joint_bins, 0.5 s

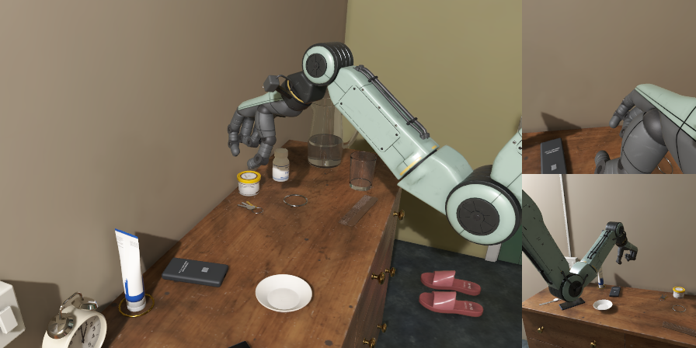R joints 17 19 107 5 -82 22, 686 -133 251, 21 24 -95, 84 -53 5, 26, tips 21 25 139, 21 87 138, 8 52 88, -13 48 78. Torso joints 764. Camera 309 627 612, 37 -83 -42, -91 -41 0

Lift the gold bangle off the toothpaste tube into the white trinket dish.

85 111 97 84 179 217 81 128 128 127 128 128 128 128 128 128 128 128 128 128
